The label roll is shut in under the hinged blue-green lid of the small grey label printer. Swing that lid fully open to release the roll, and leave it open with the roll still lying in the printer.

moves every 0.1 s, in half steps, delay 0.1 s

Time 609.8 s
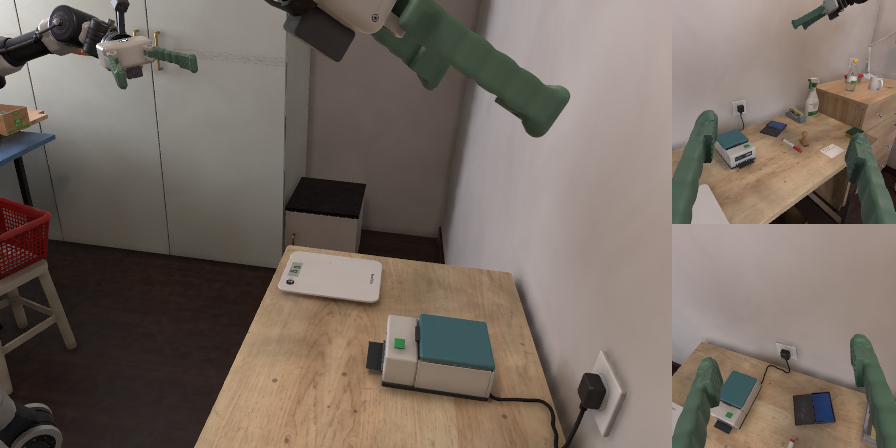C527 R531519348582550530534500406124e435498263 L425547487567507426426513434124e299562551

hold
R500506500 L500506500
R502520500e486494503 L500518500e500516502
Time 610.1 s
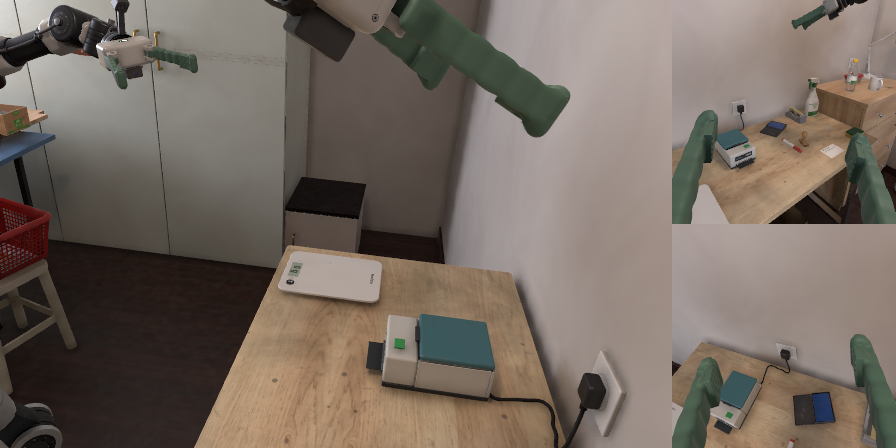C527 R531519348582550530534500406124e435498263 L425547487567507426426513434124e299562551

R502534502498500502500e474494506 L500534500498500502500e502532504
R500544502e473506510 L500546500e502546506
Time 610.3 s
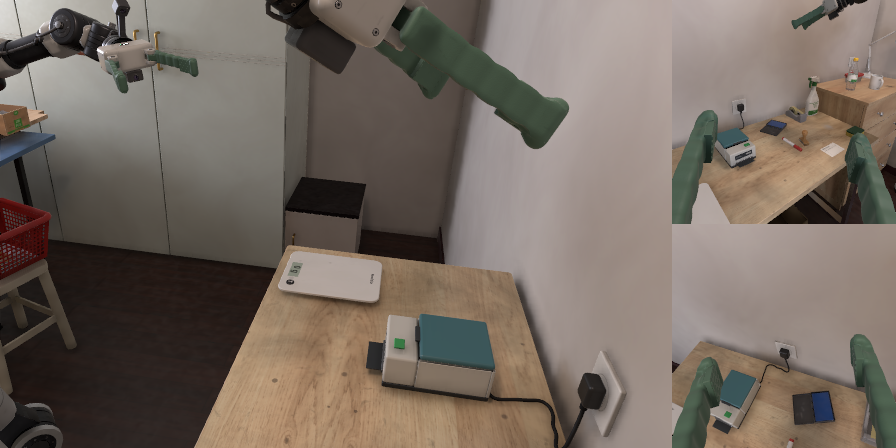C527 R532522348581550529534500406124e433498263 L425550487567507426425512434124e299563551

R500548502e470518508 L500550502e500548506
R500554500e472526506 L500554500e498550504
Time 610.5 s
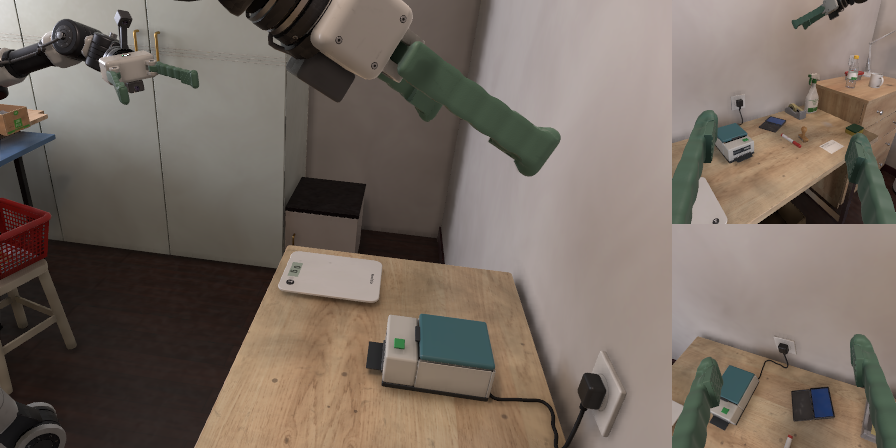C527 R532527348581551529534499406124e431498264 L425555488567507426425511434124e299568552

R500548498e476530505 L500546500e500548502
R500540498e480530505 L500540500e502544504
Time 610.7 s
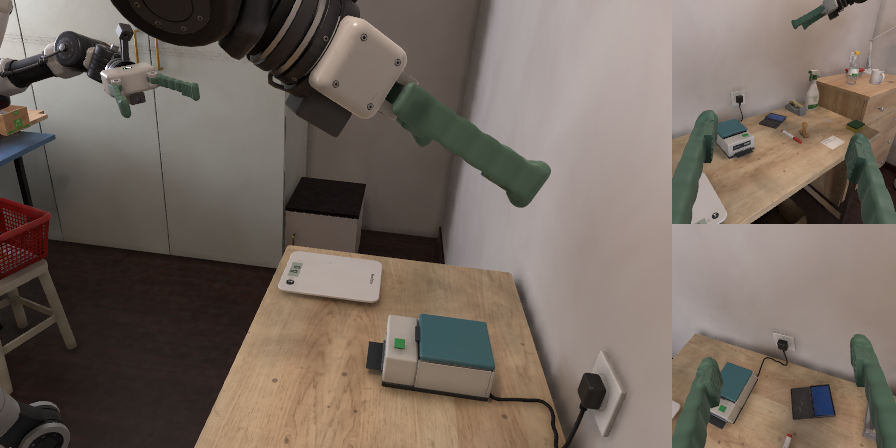C527 R532534348581551529534499406124e427502265 L425562488567507426425512434124e299576552

R500538500e482530507 L500538500e502542504
R500538500e484532507 L500538500e502542504
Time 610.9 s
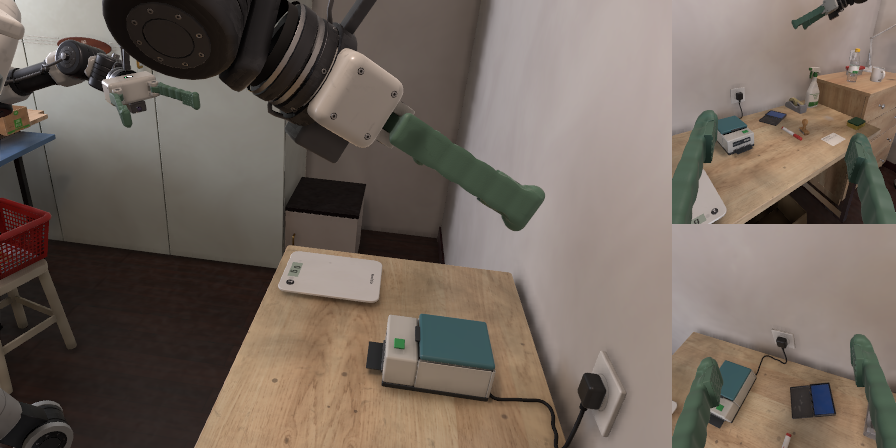C527 R532537348581551529534499406124e426504265 L425565487567507426425512434124e299579553

R498540500e484534505 L500538500e502544502
R498542500e484534505 L500540500e500544502
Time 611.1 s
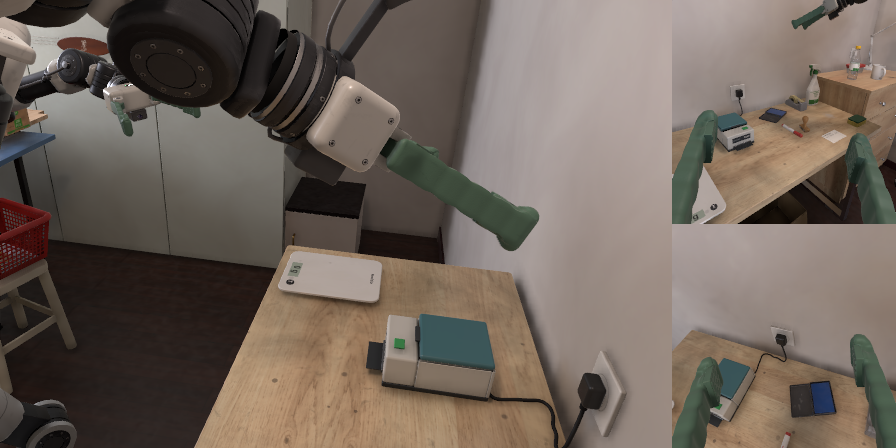C527 R531542348581551529534499406124e425507266 L425569488567507426425512434124e299583553

R500542500e484534505 L500542500e500544502
R500542500e484534507 L500542500e500544502
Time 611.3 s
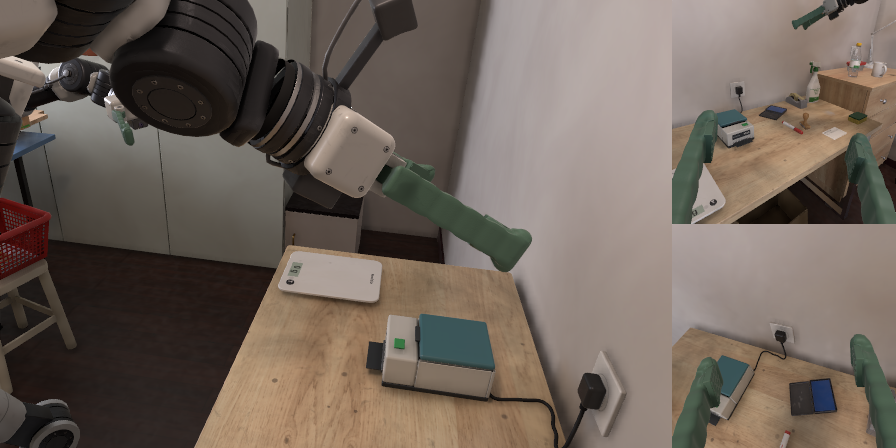C527 R531546348581551529534499406124e423510267 L425574487567507426426512434124e299588553

R500538500502500498500e482532507 L500538500e502544502
R500530498e482528507 L500530500502500498500e504540504
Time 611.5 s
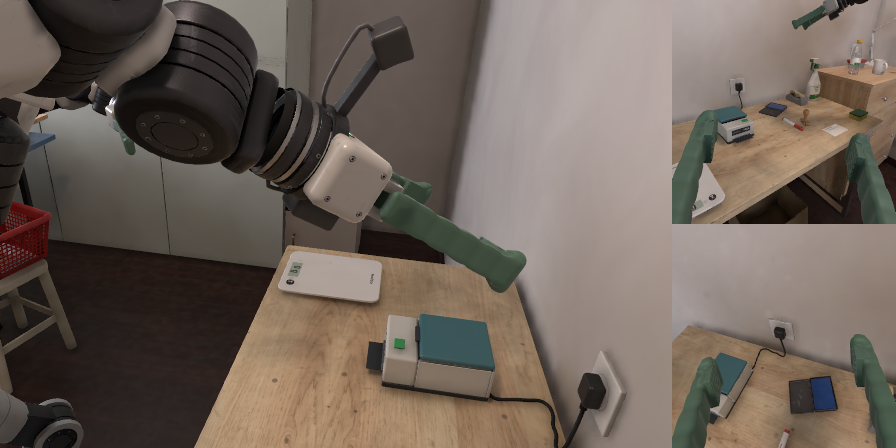C527 R531551348581550529534500406124e422514267 L425578488567507426426512434124e299593554

R498516498e486516507 L500518498e504526504
Re492502504
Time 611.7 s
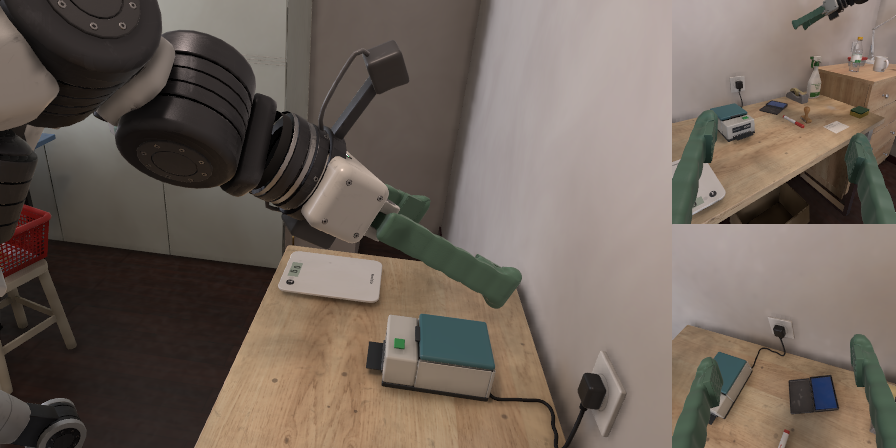C527 R531554348582550530534500406124e420517268 L425581487567507426426513434124e300597554

R500500500
hold
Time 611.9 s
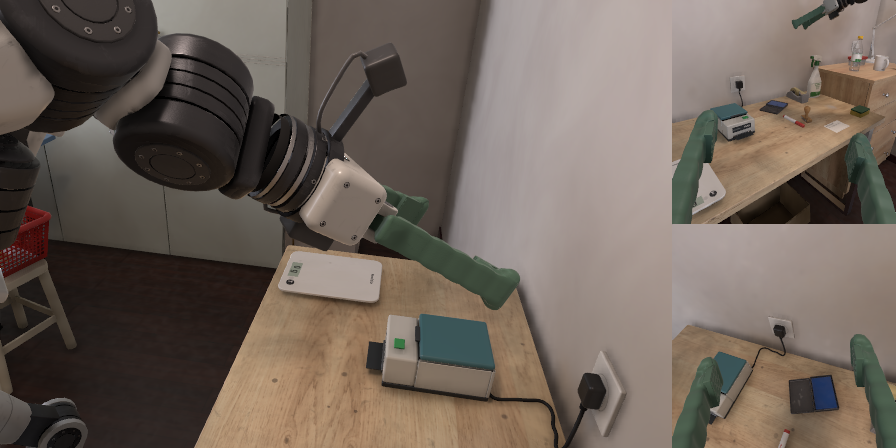C527 R531553348582549530534500406124e419518269 L425581487567507426426513434124e300599554

L500502500
hold
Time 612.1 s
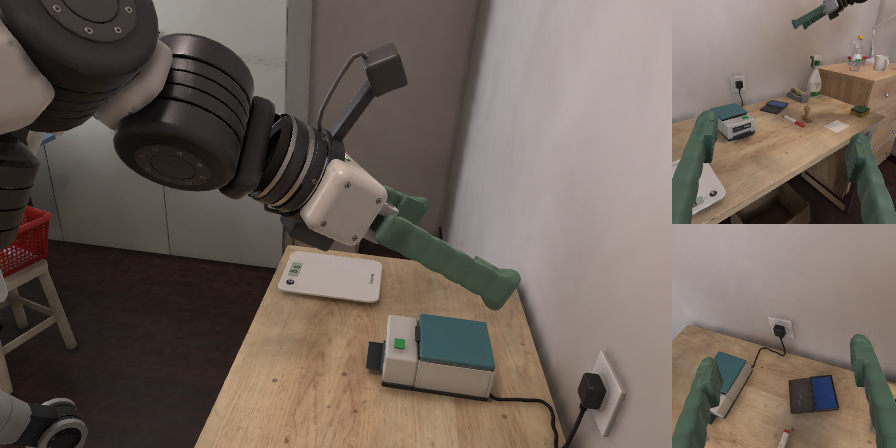C527 R531554348582550530534500406124e419517268 L425581487567507426426513434124e300598554

R500508504 L504504498
R505522510502496502500 L518508493500498502500
R511542517504490506500 L535516484500498504492
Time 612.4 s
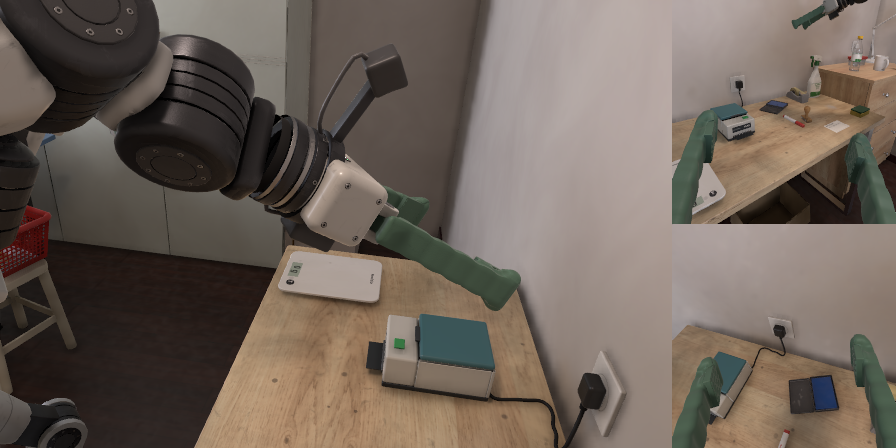C527 R531555348581550530535500406124e420518268 L425582487567507426426513434124e302600554

R516560525506488508500 L556526473502496506500
R518574533506486508500 L574534464502494506466
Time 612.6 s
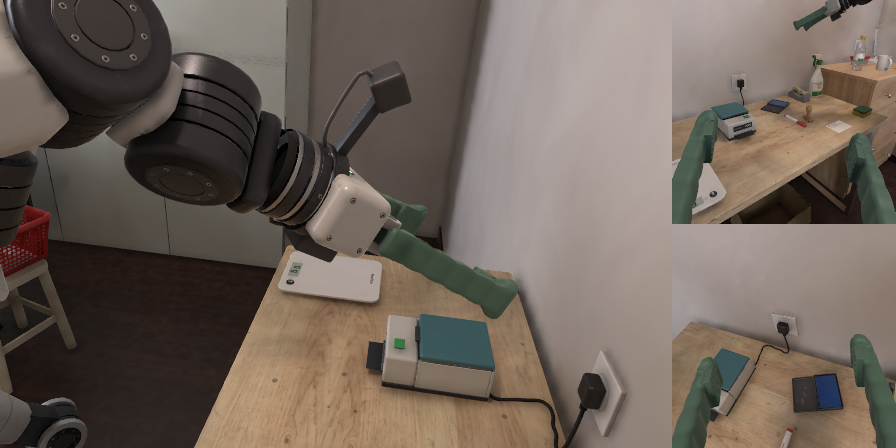C527 R532558350580551533537502407124e421520268 L428583486567508426426512434124e305601554

R518582541507484510500 L584538459502492506500
R519588547507484512500 L586538459502492508460
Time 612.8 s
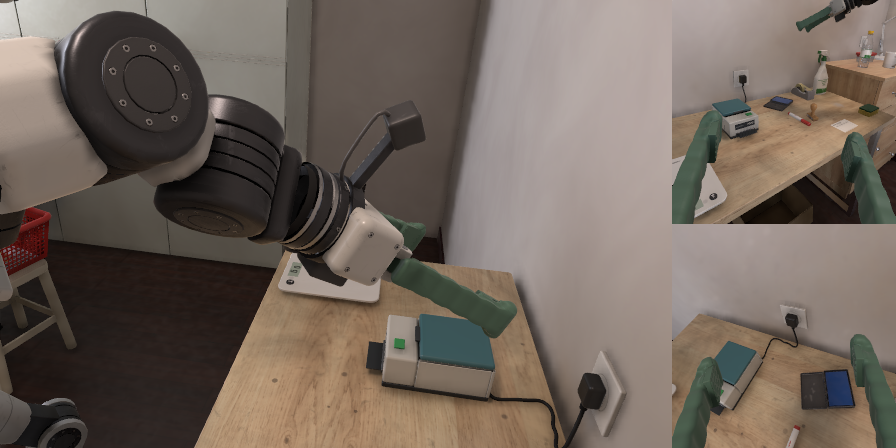C527 R534566353576552538542505409124e425524267 L436587482568510428427511433110e314606553

R517590553507486514500 L588538459504492508468
R517588555505488514500 L588540457504490508460
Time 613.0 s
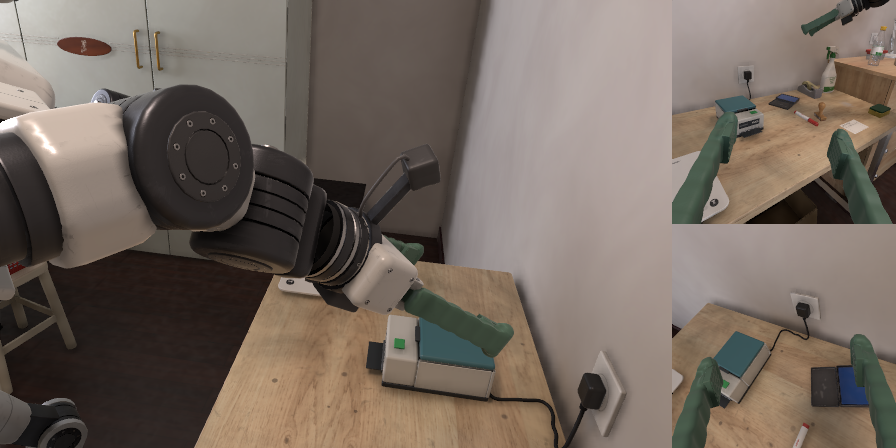C527 R536575358572554544547509412124e432528267 L445591478570512429428510431082e324611551

R516584561501492514500e589530517 L588540457502490508471
R514578567499496516500e602536526 L586540457503492510460
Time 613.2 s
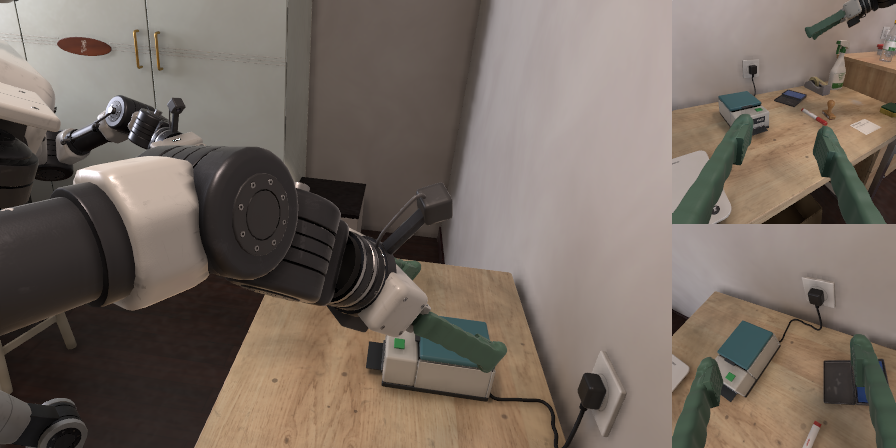C527 R538584364567557548550514415124e440530268 L455595473572515432430509429053e335615547

R512572573497502516500 L588540459505492510473
R510564574493508516500 L584540461504490508474
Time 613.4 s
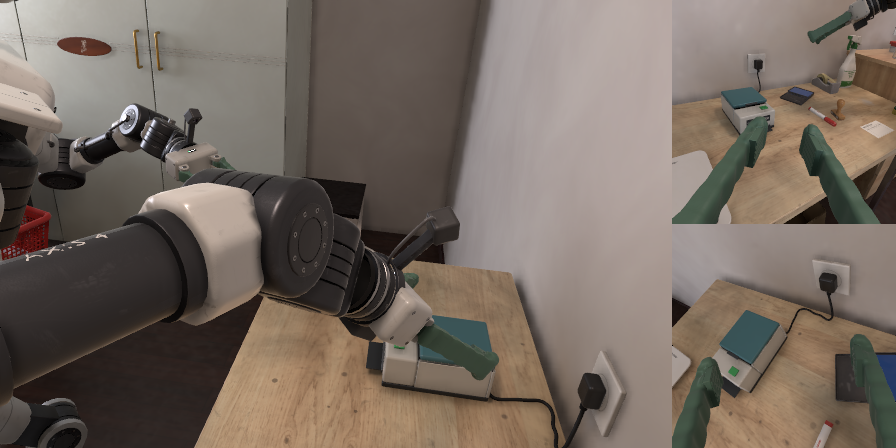C527 R539593371562561549551516416124e450534270 L464599468573517433432507427026e344618543

R506550570491512515500 L572534466502492506500
R502538564491514515500 L562530470502492506500
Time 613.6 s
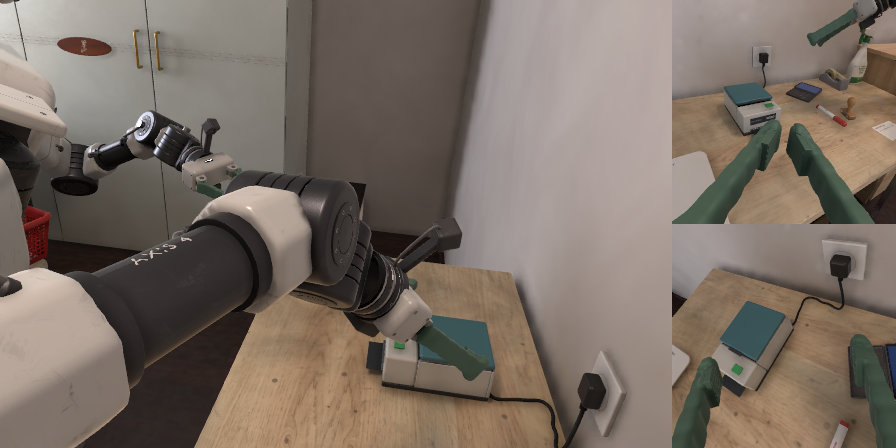C527 R540600379560566547548517414124e463539276 L473603464574520436434506425001e353619539

R499530558493514512500 L558526473502492506500
R501524556491516513500 L558526473502494506500
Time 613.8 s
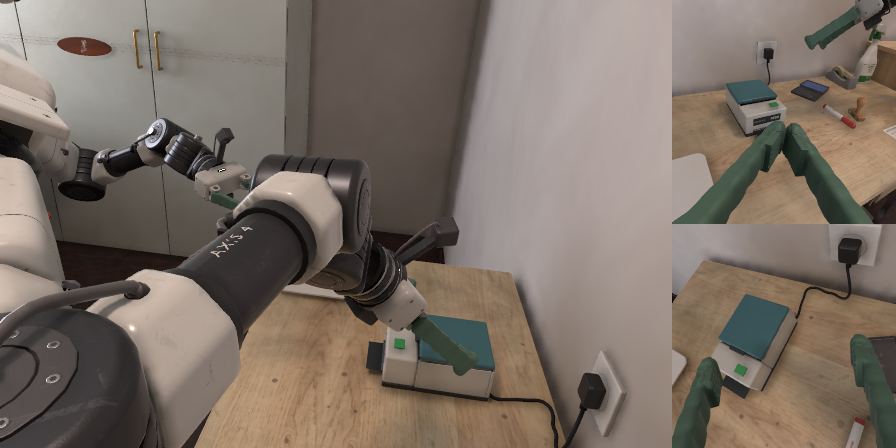C527 R540604386558570542543517411124e475546283 L480606460575522438435505424000e359620535

R501520556491518513500e603546612 L558526473502494506500
R501516552491518511500e588516605 L551524477
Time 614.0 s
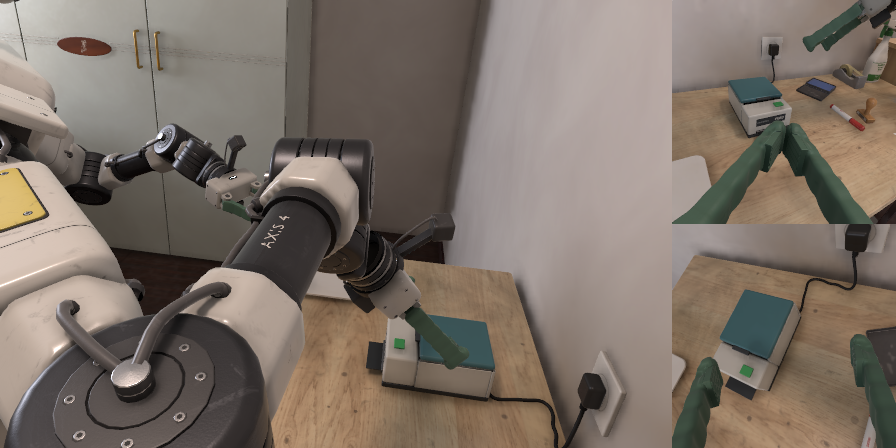C527 R540607392557574537537517409124e486553292 L486609457576524439437504423000e365621532

R498508538492512506500e557480575 L533516482500496502500
R497504522494508504500e533464548 L521512489500496502500
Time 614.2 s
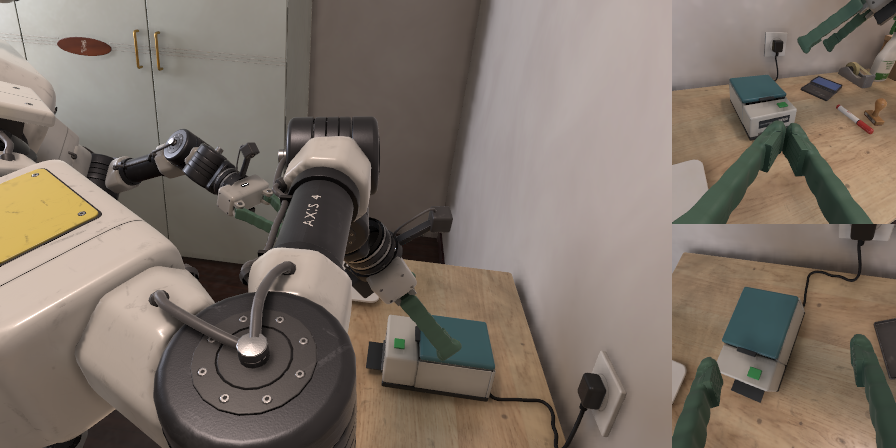C527 R541609398556577531531515406124e495555303 L492612455576526441438504422000e369621528

R499500512496508504500e522460533 L517506491
R499508512496508504500e520464535 L517512489500498502500
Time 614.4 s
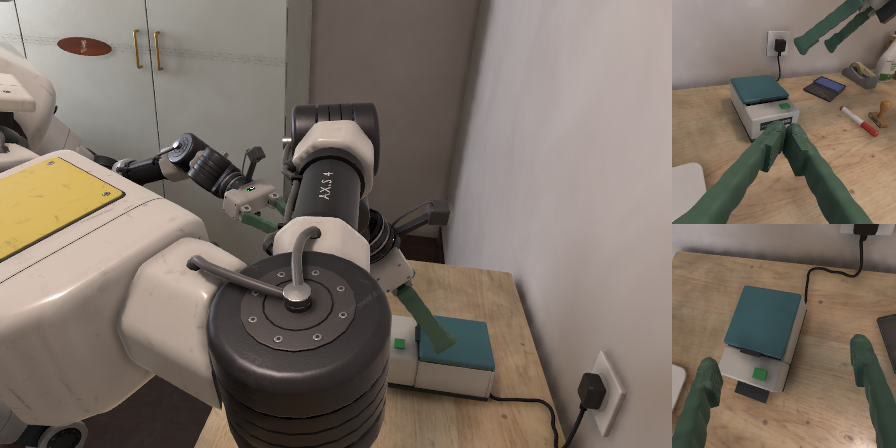C527 R540610401556579527527514405124e499549311 L495613453577527442439503421000e372621526

R501504516496506504500e518466535 L521506491502498502500
R501504516496506504500e518468533 L521510491502498502500
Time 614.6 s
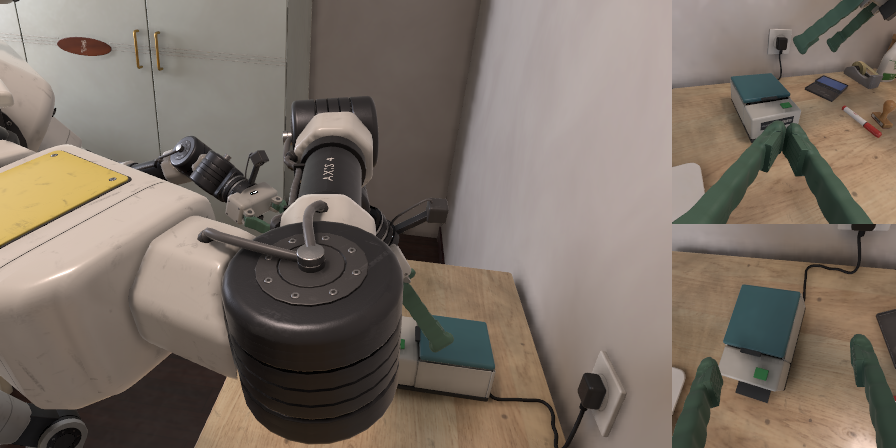C527 R540610402555580525524513404124e501547312 L497614452577527442439503421000e373621525

R499506516496506504500e516474537 L517510489500498502500
R499504518498508504500e514472537 L517506489500498502500
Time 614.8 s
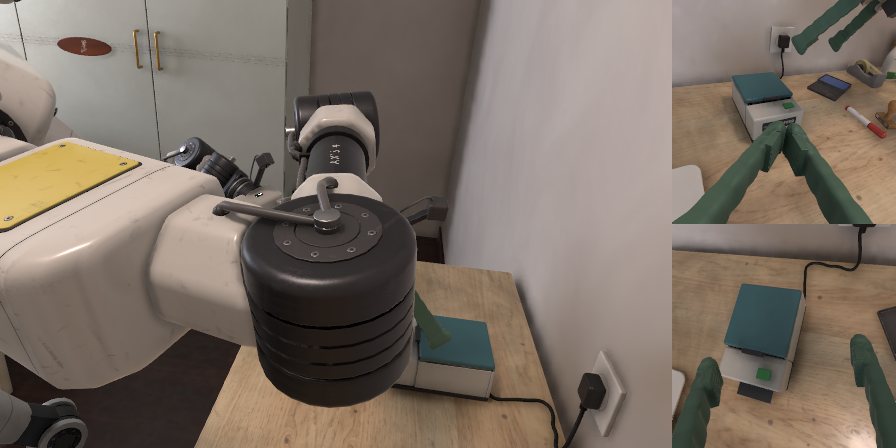C527 R540610404555581522522512403124e502544316 L499615451577528443439503420000e375621524

R498510528494512506500e522456563 L535516484502496504500
R501516546491520511500e532440604 L560526470502494506500
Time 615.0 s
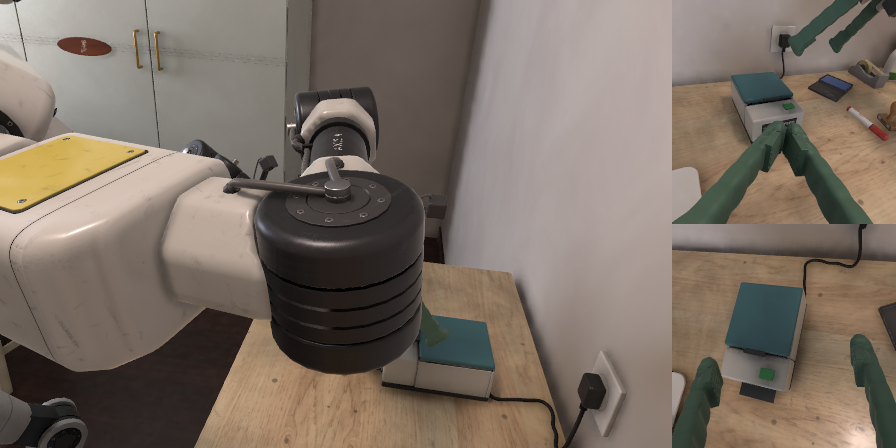C527 R540611406554582519518511402124e505538324 L502616450577529443440503420000e378621521

R504524560489526515500e530434634 L576538461502492508500
R506532566489528517500e520440643 L584536459502492506500
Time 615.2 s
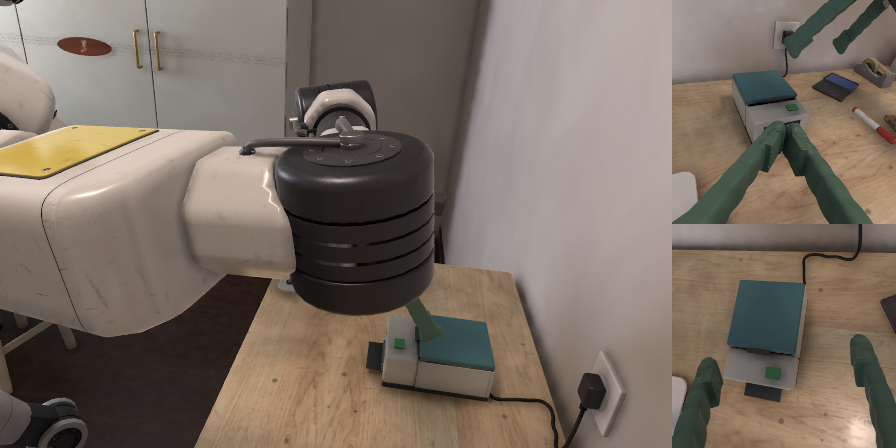C527 R540613410552584514512509401124e507535330 L507619447577531445441502419000e381620519

R507546558489528517500e512462632 L579544455502492508500
R513554551493526516500e505478612 L578530455502492506500
